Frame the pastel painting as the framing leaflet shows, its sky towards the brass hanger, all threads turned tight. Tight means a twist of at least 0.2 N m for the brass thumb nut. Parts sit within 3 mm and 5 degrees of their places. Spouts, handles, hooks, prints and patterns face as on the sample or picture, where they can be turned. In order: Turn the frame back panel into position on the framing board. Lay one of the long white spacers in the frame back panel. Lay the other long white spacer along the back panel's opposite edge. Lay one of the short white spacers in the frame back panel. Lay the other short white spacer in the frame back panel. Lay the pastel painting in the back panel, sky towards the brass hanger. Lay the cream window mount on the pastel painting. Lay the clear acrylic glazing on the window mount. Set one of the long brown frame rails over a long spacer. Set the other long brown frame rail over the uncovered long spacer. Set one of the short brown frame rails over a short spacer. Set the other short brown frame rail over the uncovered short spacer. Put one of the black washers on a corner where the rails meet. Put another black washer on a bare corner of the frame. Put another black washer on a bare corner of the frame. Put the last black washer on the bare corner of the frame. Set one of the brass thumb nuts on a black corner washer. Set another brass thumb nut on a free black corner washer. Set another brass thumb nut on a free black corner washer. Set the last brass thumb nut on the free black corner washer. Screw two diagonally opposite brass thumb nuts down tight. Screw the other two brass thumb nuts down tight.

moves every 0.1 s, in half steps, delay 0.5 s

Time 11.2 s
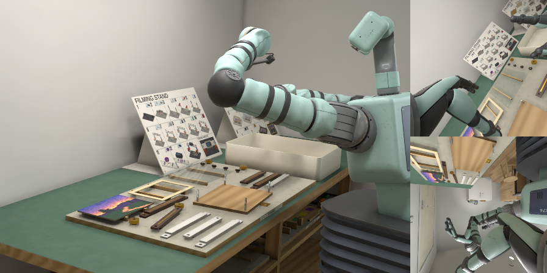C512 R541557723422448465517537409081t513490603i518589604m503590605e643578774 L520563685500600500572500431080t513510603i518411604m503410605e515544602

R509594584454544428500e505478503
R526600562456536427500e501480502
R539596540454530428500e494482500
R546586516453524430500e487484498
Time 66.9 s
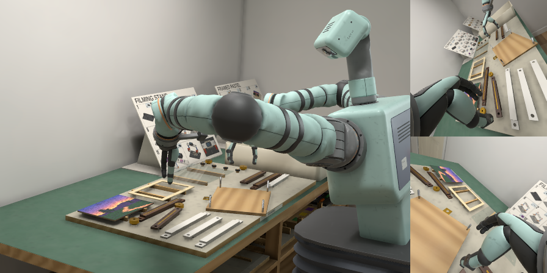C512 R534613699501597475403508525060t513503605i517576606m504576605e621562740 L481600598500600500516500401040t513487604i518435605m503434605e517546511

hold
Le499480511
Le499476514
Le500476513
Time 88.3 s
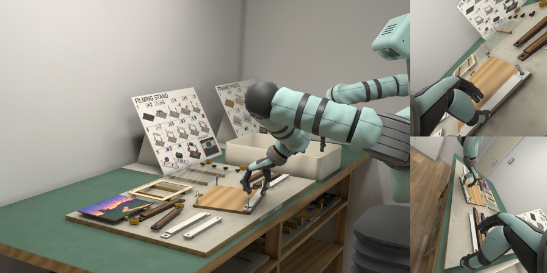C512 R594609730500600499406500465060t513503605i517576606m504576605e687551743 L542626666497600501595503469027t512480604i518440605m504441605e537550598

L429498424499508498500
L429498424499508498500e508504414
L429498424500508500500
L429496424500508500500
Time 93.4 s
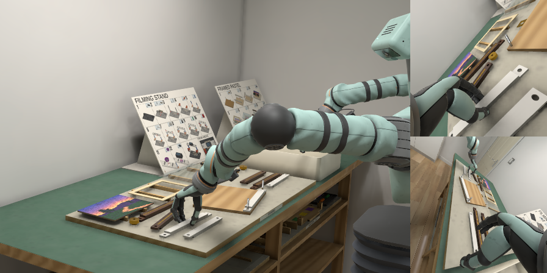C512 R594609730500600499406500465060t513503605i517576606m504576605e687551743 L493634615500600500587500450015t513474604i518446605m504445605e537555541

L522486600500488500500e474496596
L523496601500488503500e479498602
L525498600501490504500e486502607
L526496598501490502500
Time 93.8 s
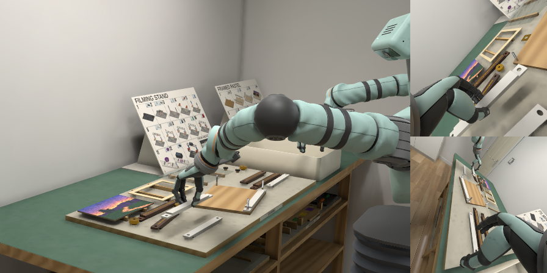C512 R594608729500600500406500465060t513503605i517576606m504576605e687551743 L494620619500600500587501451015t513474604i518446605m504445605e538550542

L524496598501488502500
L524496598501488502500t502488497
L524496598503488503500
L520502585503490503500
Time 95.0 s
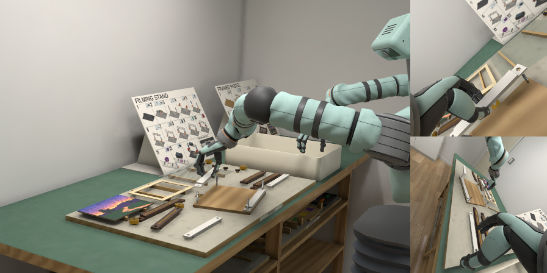C512 R594609730500600499406500465060t513503605i517576606m504576605e687551743 L507619678497600500596502473015t513474604i518446605m504445605e537553600

hold
hold
hold
hold
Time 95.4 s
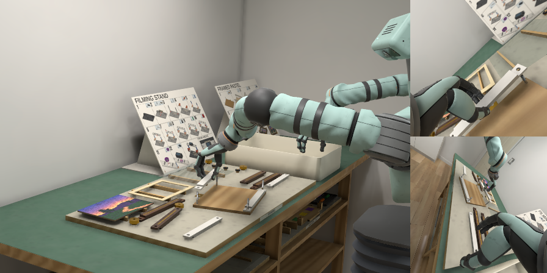C512 R594608730500600499406500465060t513503605i517576606m504576605e687551743 L507621679497600501596503473015t513474604i518446605m504445605e537554600

hold
L500496494
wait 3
L500502494499502496500
L499506493496504493500
hold
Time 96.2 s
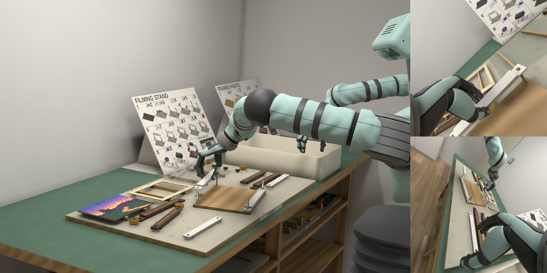C512 R594609730500600499406500465060t513503605i517576606m504576605e687551743 L507621679497600501596503473015t513474604i518446605m504445605e537554600

L502500496
L502502496
L502506496
L502506499
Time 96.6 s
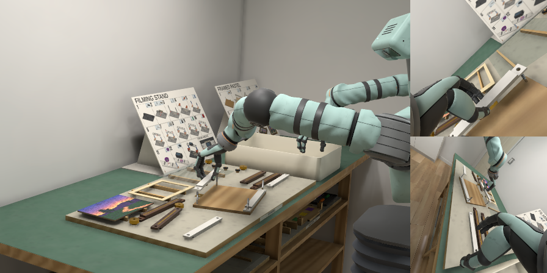C512 R594609730500600499406500465060t513503605i517576606m504576605e687551743 L507622678499600500596501472015t513474604i518446605m504445605e537555600

L502506499
hold
L500504497
hold
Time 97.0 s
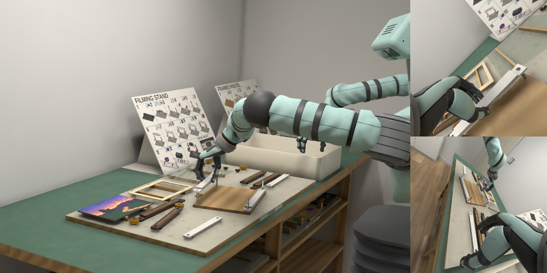C512 R594609730500600499406500465060t513503605i517576606m504576605e687551743 L507623678500600499596499471015t513474604i518446605m504445605e537555599

hold
hold
L500506497
L500510497
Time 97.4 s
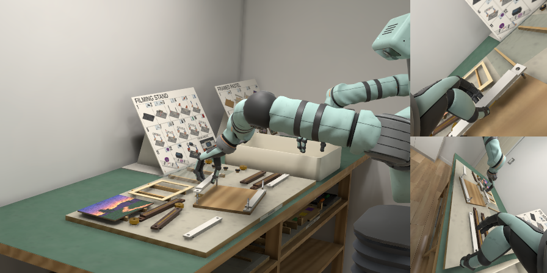C512 R594609730500600499406500465060t513503605i517576606m504576605e687551743 L507624678500600499596500471015t513474604i518446605m504445605e537556600

L500520497
L500530497e502516509
L500530497t500492497i500505499m500504499
L503524497i500503500
L502512496
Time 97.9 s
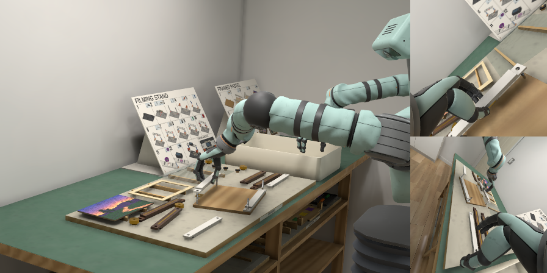C512 R594609730500600499406500465060t513503605i517576606m504576605e687551743 L507624678500600499596500471015t513474604i518446605m504445605e537557600

L502502496t499510503i500495502m500498501
Lt499504502i500497501m500498501
Lt499507503i500497502m500500502
Lt500499500i500501500m500500501
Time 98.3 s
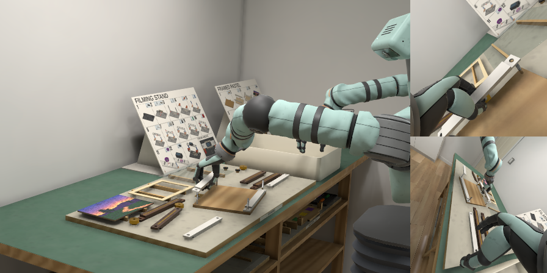C512 R594609730500600499406500465060t513503605i517576606m504576605e687551743 L506630678500600499596499471000t514463601i517453603m504449604e537559601

Lt500505501i500497500m500499500
L502484496t500510501i500491500m500493500
L502468496t500516501i500486501m500487500
L502460499
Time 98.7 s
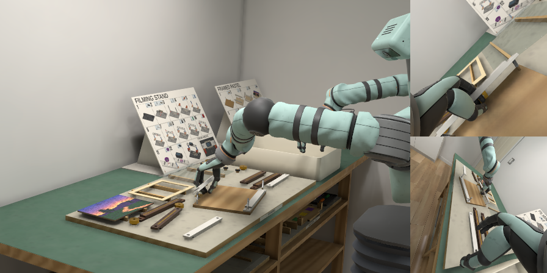C512 R594608730500600499406500465060t513503605i517576606m504576605e687551743 L507632678500600499596500471005t513468603i517451604m504449604e537560601

L502460499
L500466497
L500476497
L500486497
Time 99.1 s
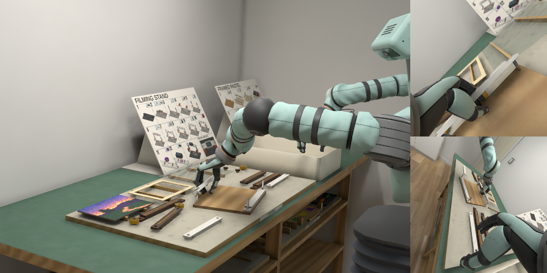C512 R594609730500600499406500465060t513503605i517576606m504576605e687551743 L507631678500600499596499471012t513472604i517448605m504448605e537560601

hold
hold
hold
L503496497
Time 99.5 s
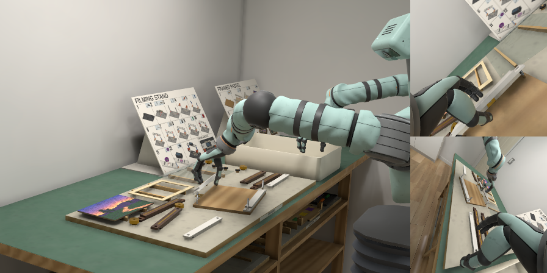C512 R594609730500600499406500465060t513503605i517576606m504576605e687551743 L507624678500600499596500471035t513484605i517437606m504436605e537556600

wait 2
L496498498498502491500
L493498501496502483500
L493498501493502480500
L493498501493502480500
L496498501493500480500
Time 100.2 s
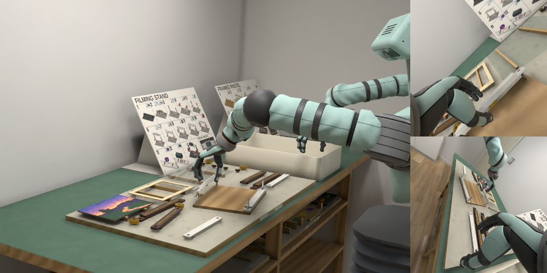C512 R594609730500600499406500465060t513503605i517576606m504576605e687551743 L507622678500600499596499471036t513485605i517437606m504436605e537555599

L496498498493500480500
L496498498493500480500
L494500500493500480500
L496500498493500480500
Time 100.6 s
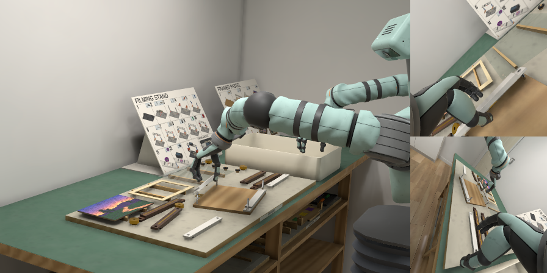C512 R594609730500600499406500465060t513503605i517576606m504576605e687551743 L506622678511599495595488470036t513485605i517437606m504436605e537557601

L497500497494500481500
L499498498495500485500
L500498497497500487500
hold
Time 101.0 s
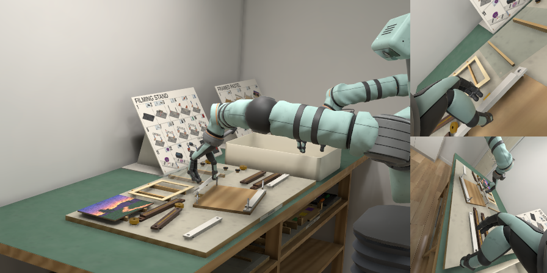C512 R594609730500600499406500465060t513503605i517576606m504576605e687551743 L505622679527596490591472471036t513485605i517437606m504436605e539560606

L505498496
L503498495
hold
hold
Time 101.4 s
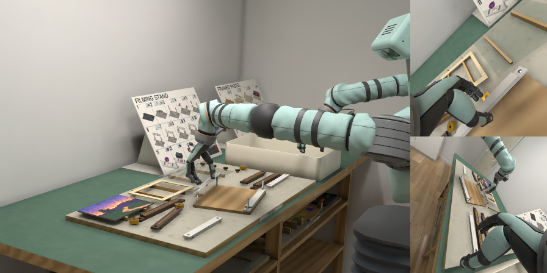C512 R594609730500600499406500465060t513503605i517576606m504576605e687551743 L504623679540590485586457473036t513485605i517437606m504436605e543565613

hold
hold
hold
L505496493
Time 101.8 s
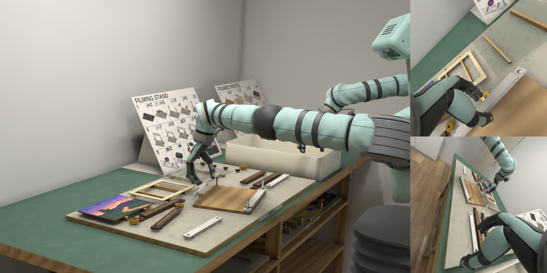C512 R594609730500600499406500465060t513503605i517576606m504576605e687551743 L504623679543589485585454473036t513485605i517437606m504436605e545566615

hold
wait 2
L506502495
L508508491
hold
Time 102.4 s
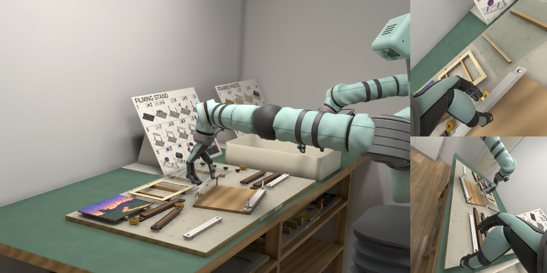C512 R594609730500600499406500465060t513503605i517576606m504576605e687551743 L504623679543589485585455473036t513485605i517437606m504436605e544566615

hold
L503496495
hold
hold
Lt500496500i500504500m500503500
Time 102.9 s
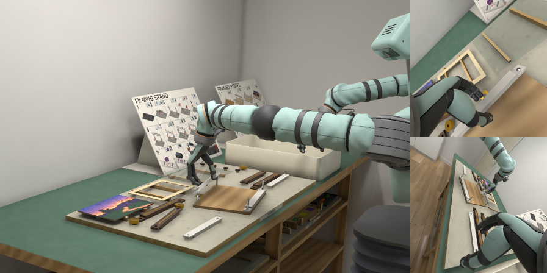C512 R594609730500600499406500465060t513503605i517576606m504576605e687551743 L505624678543589485585455473036t513485605i517437606m504436605e543566613

Lt500490500i500510500m500508500
Lt500487500i500512500m500512500
Li500507500m500511500
Lt500496500i500505500m500505500
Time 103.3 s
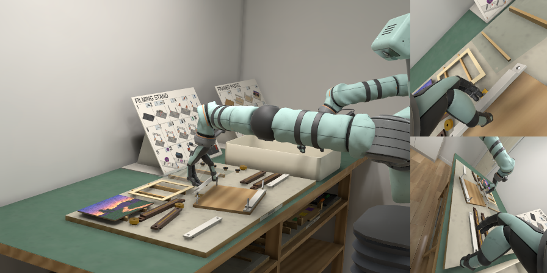C512 R594609730500600499406500465060t513503605i517576606m504576605e687551743 L505625678543589485585455473036t513485605i517437606m504436605e543566613

Lt500499499i500504499
Lt500494498i500506498m500501499
Lt500499500i500501500m500502500
Li500499500
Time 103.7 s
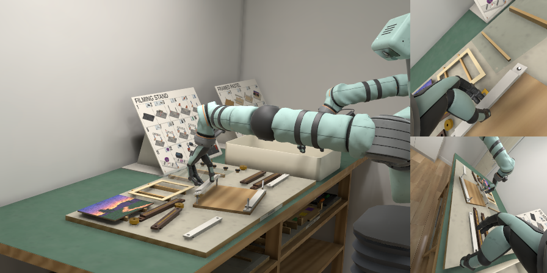C512 R594609730500600499406500465060t513503605i517576606m504576605e687551743 L505625678543589485585455473017t513475605i517447606m504445605e543566613

hold
hold
L503470485501500502500t500503500i500496500m500497500
L501448467502502506500t500508500i500491500m500491500
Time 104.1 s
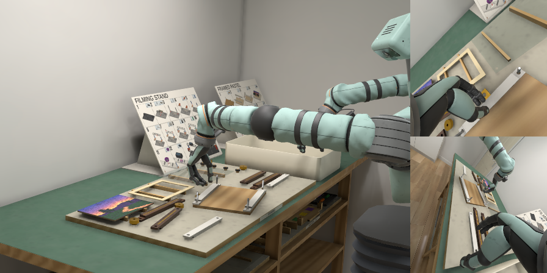C512 R594609730500600499406500465060t513503605i517576606m504576605e687551743 L505625678543589485585455473007t513470604i517452605m504449605e543566613

L499458435506506510500t500510500i500489500m500489500e457454410
L500480405507508515500
L501492391509508516500t500505500
L503496390509508516500
L503496390509510516500
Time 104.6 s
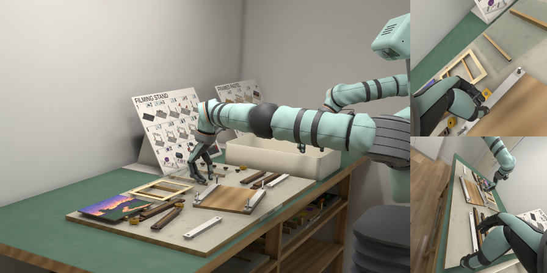C512 R594609730500600499406500465060t513503605i517576606m504576605e687551743 L505621676542590485585456473011t513473604i517449605m504449605e542564611

L503498392509510516500
L501498391507510518500
L501498391507510518500
L500498392509508516500
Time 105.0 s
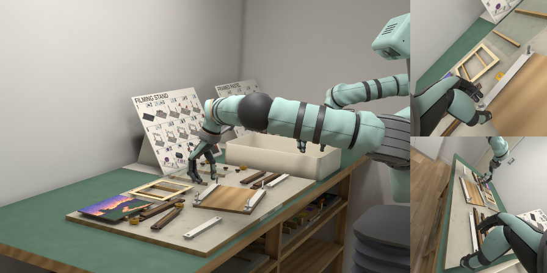C512 R594608729500600499406500465060t513503605i517576606m504576605e687550743 L505617657529595489588468465030t513482605i518439605m504439605e533555585

L500502395509508516500
L502524407506508516500
L503546424505506512500
L501550455504504507500
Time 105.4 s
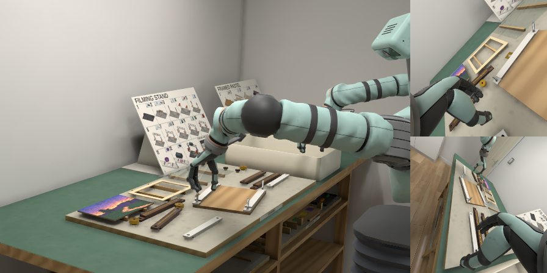C512 R594609730500600499406499465060t513503605i517576606m504576605e687551743 L505617633515599494589484457031t512482605i518439605m504439605e533552557

L500542484
L500522497
hold
hold
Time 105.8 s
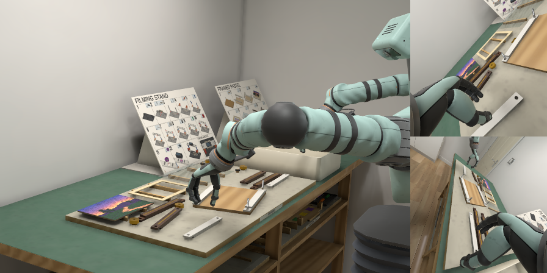C512 R594608729500600499406500465060t513503605i517576606m504576605e687551743 L504621612502600499587498451031t512482605i518439605m504439605e542553534

hold
L503498497
L502498499
hold
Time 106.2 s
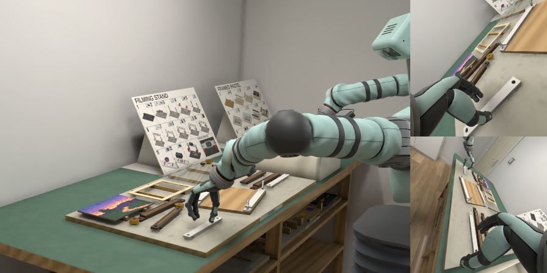C512 R594609730500600499406500465060t513503605i517576606m504576605e687551743 L504629608500600500586500450031t512482605i518439605m504439605e543556530

hold
hold
hold
L501498502
L500498503
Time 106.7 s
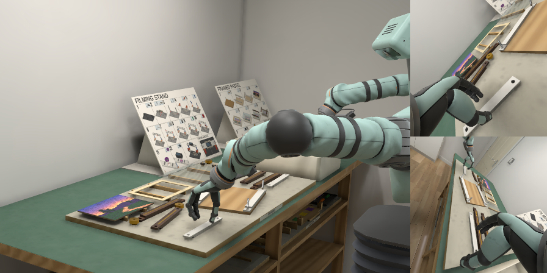C512 R594608729500600499406500465060t513503605i517576606m504576605e687551743 L504629608500600500587500450031t512482605i518439605m504439605e543556530

hold
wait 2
L502510499
L503522500
L503524500e490508513
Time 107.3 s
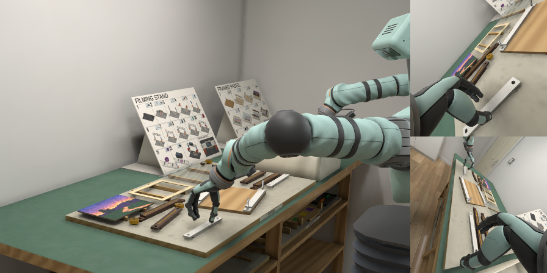C512 R594608729500600499406500465060t513503605i517576606m504576605e687551743 L504629609500600500587500450031t512482605i518439605m504439605e543556530

L500520500
L500510500
hold
hold
hold
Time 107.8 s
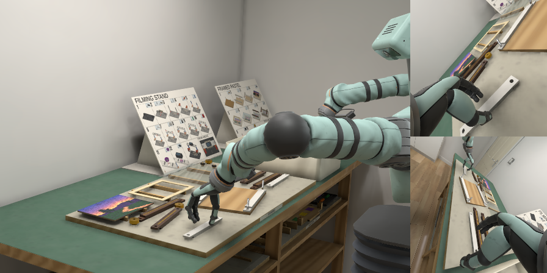C512 R594608729500600499406500465060t513503605i517576606m504576605e687551743 L504631609500600500586500450031t512482605i518439605m504439605e543558531

hold
Lt500497500i500502500m500503500
Lt500491500i500508500m500508500
Lt500495500i500505500m500504500
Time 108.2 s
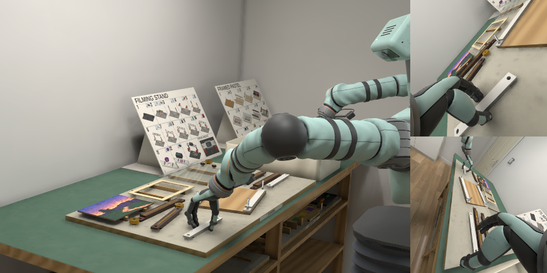C512 R594608729500600499406500465060t513503605i517576606m504576605e687551743 L504635609500600500587500450031t513483605i518439605m504439605e542558532

Lt501493498m500502499
L502498499t501488497i500506499m500503499
Lt501486496i500508498m500505499
hold
hold
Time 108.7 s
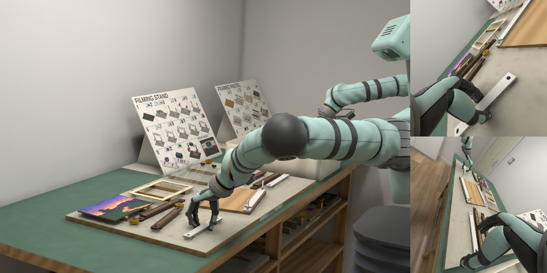C512 R594608729500600499406500465060t513503605i517576606m504576605e687551743 L504634609500600500586500450023t512479605i518443605m504443605e542558532

Lt501489497i500508498m500505498
hold
hold
L502482499
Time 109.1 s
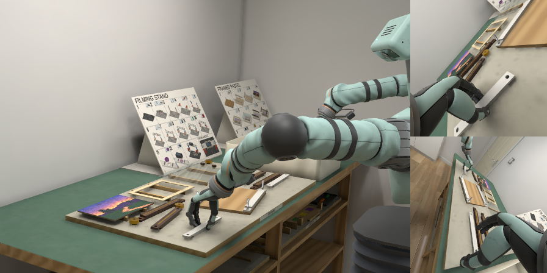C512 R594609729500600499406500465060t513503605i517576606m504576605e687551743 L504635609500600500587500450016t513474604i518445605m504445605e542558532

L501462502500502500500
L504438507500508500500
L507422515500516500500
L513434528500528500500
L514458538500540500500
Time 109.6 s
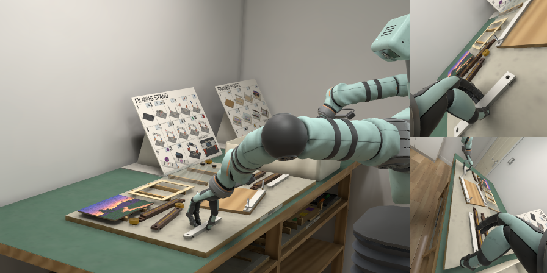C512 R594608729500600499406500465060t513503605i517576606m504576605e687551743 L504635609500600500587500450015t513474604i518446605m503446605e542558532

L515480542502544499500
L516490544503546500500
L516494544503546500500
L515496542503544500500
